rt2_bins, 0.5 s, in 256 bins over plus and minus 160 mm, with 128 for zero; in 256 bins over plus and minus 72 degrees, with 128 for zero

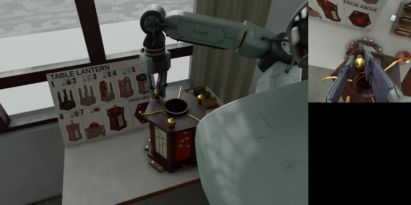R 630 108 236, 1 0 -100, 23 -97 0, 22. Base. Camera 62 263 653, 76 -19 -62, -28 -96 -4

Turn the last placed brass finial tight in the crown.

0 128 128 128 129 128 24 255 128 128 128
